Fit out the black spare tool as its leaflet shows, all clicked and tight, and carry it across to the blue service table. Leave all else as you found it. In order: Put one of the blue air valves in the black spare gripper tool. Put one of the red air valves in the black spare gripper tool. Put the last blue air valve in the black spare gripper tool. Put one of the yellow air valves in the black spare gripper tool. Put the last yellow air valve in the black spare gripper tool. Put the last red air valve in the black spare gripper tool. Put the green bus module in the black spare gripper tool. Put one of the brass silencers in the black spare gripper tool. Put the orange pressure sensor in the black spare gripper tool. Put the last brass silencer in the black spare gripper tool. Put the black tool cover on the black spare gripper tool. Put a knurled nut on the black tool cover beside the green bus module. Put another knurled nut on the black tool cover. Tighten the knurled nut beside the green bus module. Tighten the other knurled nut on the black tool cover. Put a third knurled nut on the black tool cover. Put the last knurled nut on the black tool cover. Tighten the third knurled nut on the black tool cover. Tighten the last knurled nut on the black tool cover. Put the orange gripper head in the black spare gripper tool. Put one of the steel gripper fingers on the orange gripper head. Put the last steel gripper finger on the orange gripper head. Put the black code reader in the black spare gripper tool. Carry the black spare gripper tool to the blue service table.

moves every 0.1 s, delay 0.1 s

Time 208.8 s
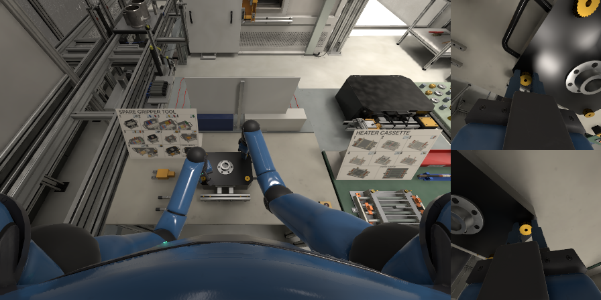C559 R530701366500600500570500571025e546639288 L475701333500600500596500529025e451650256 E500558

R500500500500555500500 L499500499500555501500
R500500500500555500500 L499500499499554501500
R500500500500555500500 L499500499499554501500
R500500500500554500500 L499500499500555501500
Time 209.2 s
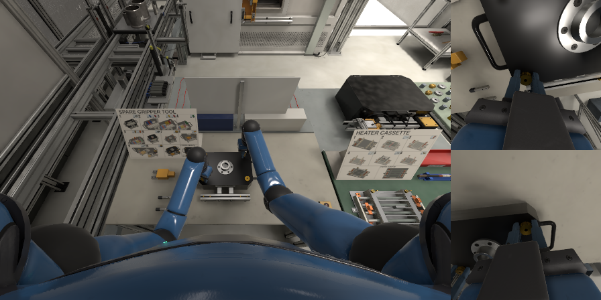C559 R530701366500600500600500496025e546639288 L475701333500600500586500449025e451650256 E500558

R500500500500554500500 L499500499500555501500
R500500500500555500500 L499500499500554501500
R500500500500555500500 L499500499500554501500
R500500500500554500500 L499500499500555501500
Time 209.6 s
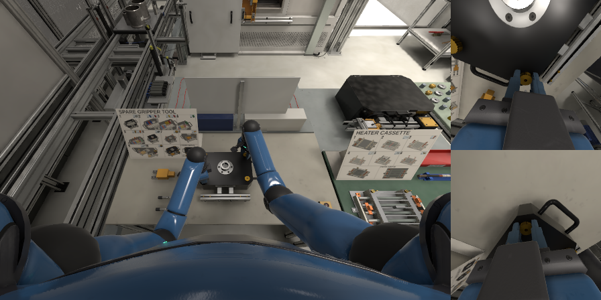C559 R530701366500600500556500417025e546639288 L475701332500600500510500400025e451650256 E500558

R500500500500554500500 L499500500500555501500
R500500500500555500500 L499500500500555501500
R500500500500555500500 L499500500500554500500
R500500500500554500500 L499500500500554500500
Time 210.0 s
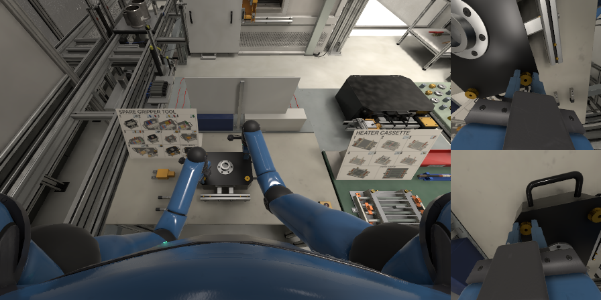C559 R530701366500600500487500401025e546639288 L475701332500600500440500420025e451650257 E500558

R500500500500554500500 L499500500500555500500
R500500500500555500500 L499500500500555500500
R500500499500551500510 L499500500500551500510
R500500499500531500509 L499500500500531500500
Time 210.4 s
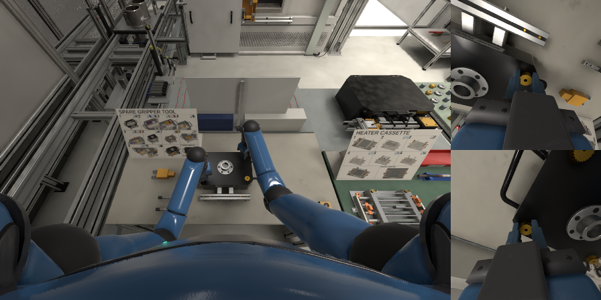C559 R530701366500600500418500443025e546639288 L475701332500600500401500490025e451650257 E500558

R500500499499511500500 L499500500500510500500
R500499500
L500499500500500500500
hold
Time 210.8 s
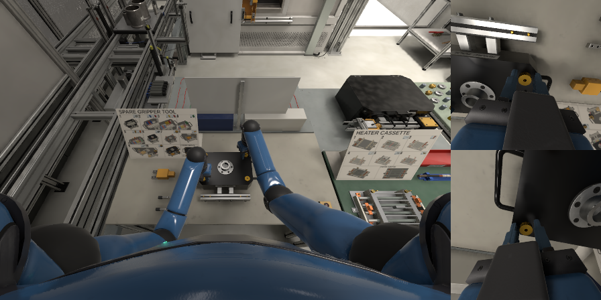C559 R530701366500600500409500459034e546639288 L474701332500600500400500508035e451650256 E500558

hold
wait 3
R500500500501477500500 L500500500500477500500
R500500500501454500500 L500500500501454500500
R500500499500446500500 L500500500501446500500
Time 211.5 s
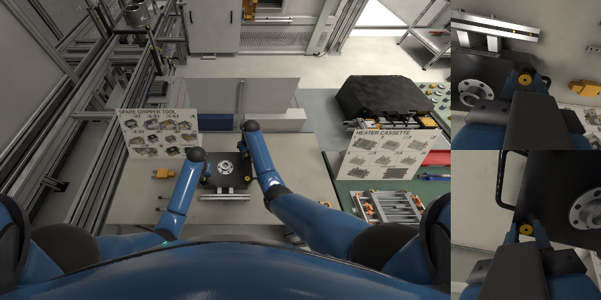C559 R530701366500600500422500438034e546639288 L475701333500600500401500484035e451650256 E500558

R500500499500445500500 L500500499500445500500
R500500500500445500500 L500499499499445500500
R500500500500446500500 L500499500500446500500
R500499500500446500500 L500500500500446500500
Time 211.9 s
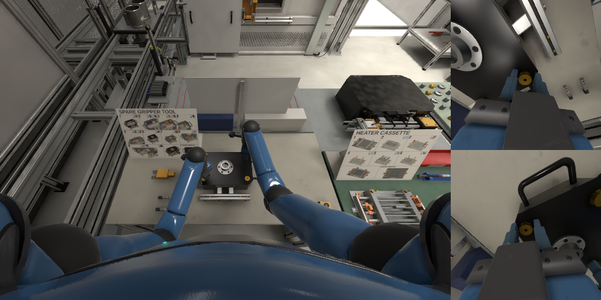C559 R530701366500600500483500401034e546639288 L475701332500600500438500422035e451650256 E500558

R500499500500445500500 L500500500500446500500
R500500499500445500500 L500500500500446500500
R500500499500446500500 L500500500500445500500
R500500500500446500500 L500500499500445500500
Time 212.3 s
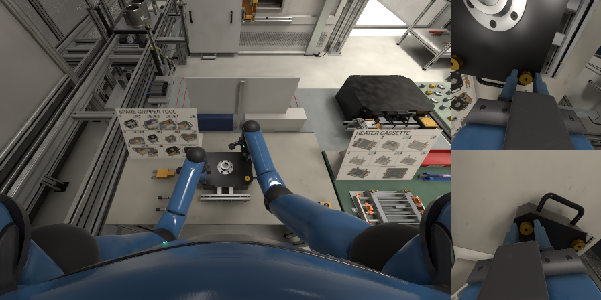C559 R530701366500600500562500421034e546639288 L475701332500600500515500401035e451650256 E500558

R500500500500446500500 L500499500500446500500
R500500500500445500500 L500500500500446500500
R500499500500445500500 L500500500500445500500
R500499500500446500500 L500500499500445500500
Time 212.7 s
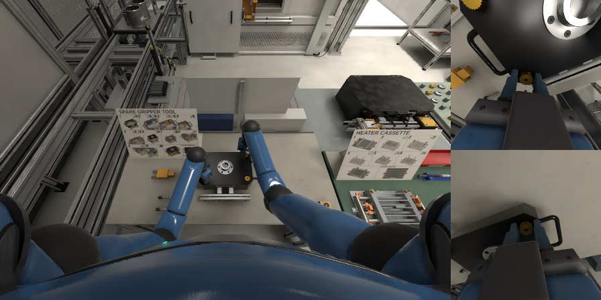C559 R530701366499600500600501492034e546639288 L475701333500600500583500445035e451650256 E500558

R500500500500446500500 L500499500500446500500
R500500500500445499500 L500499500500445500500
R500499500500445500500 L500500500500445500500
R500499500500446500500 L500500500500446500500
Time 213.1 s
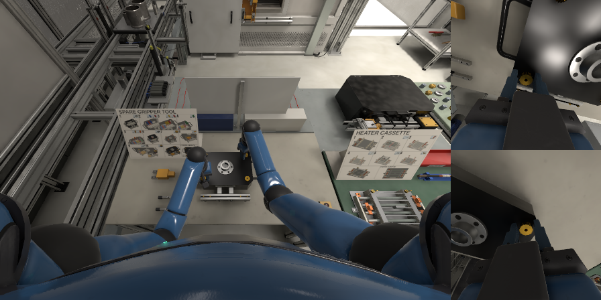C559 R530701366500600500565500576034e546639288 L474701332500600500594500535035e451650257 E500558

R500500500500446500500 L500500500501446500500
R500500499500445500500 L500500500501445500500
R500499499500445500500 L500500499500445500500
R500500500500446500500 L500499499500445500500
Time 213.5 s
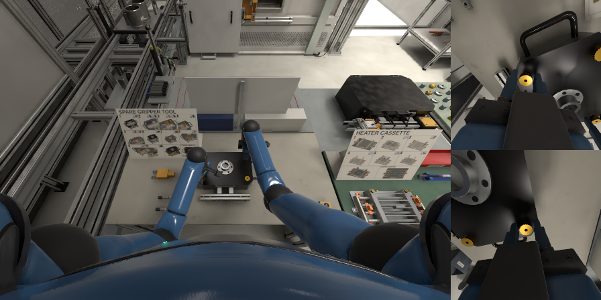C559 R530701366500600499488501599034e546639288 L475701332500600500537500593035e451650256 E500558

R500500500500446500500 L500499500500446500500
R500500500500445500500 L500500500500446500500
R500500500500445501500 L500500500501445500500
R500499500500446501500 L500500500501445500500
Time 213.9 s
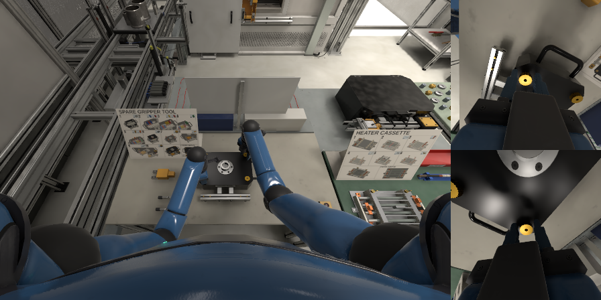C559 R530701366500600500418501557034e546639288 L474701332500600500456500590035e451650256 E500558

R500499500501449500500 L500500500500449500500
R500500499501468500500 L500500500500469500500
L500499499500490500500
hold
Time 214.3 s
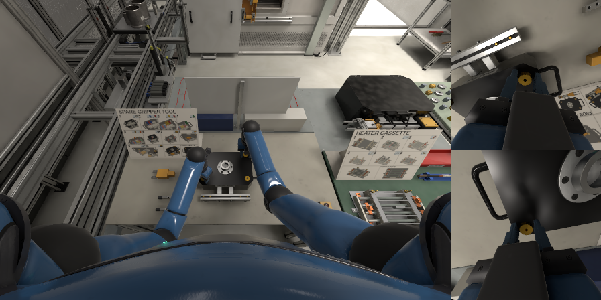C559 R530701366500600500400500502034e546639288 L474701333500600500414500550035e451650256 E500558

R500500500500500500478 L500500500500500500477
hold
hold
hold
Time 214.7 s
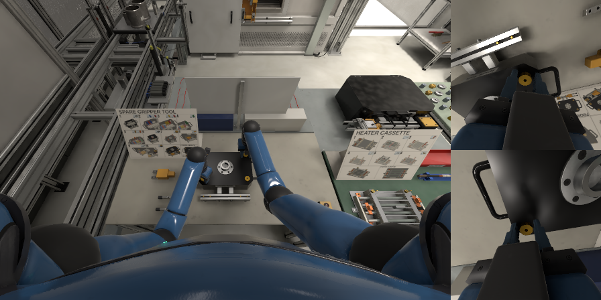C559 R530701366500600500400500502025e546639288 L474701332500600500413500550031e451650256 E500558

hold
hold
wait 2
R500499500500523500500 L500500500500523500500
R500499500500547500500 L500500500500546500500
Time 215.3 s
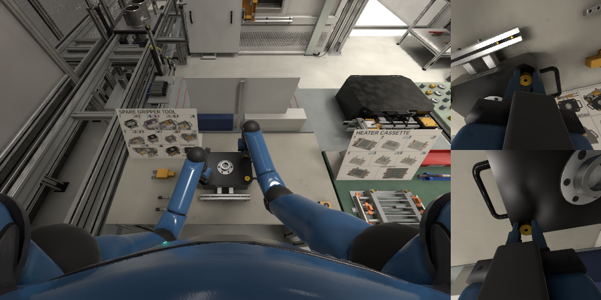C559 R530701366500600500400500502025e546639288 L475701332500600500414500550025e451650256 E500558

R500499500499554500500 L500500500500554500500
R500499500499554500500 L500500500500554500500
R500499500500554500500 L500500500500554500500
R500499500500555500500 L500500500500555500500
